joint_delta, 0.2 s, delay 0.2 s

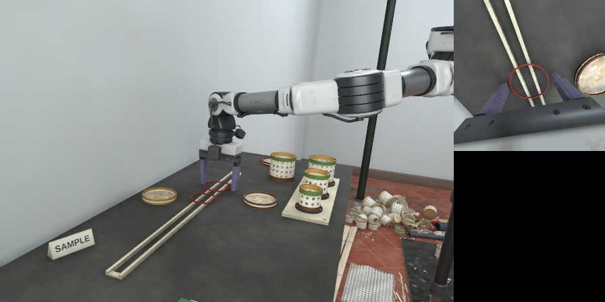R joints -60 83 99 83 96 80 71, 787 177 21, 0 0 -100, -100 9 0, 89. Torso joints 617. Base. Camera 434 1045 357, 35 -90 -25, -93 -37 5

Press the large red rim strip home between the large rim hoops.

R500500500501500500500486 B500500500
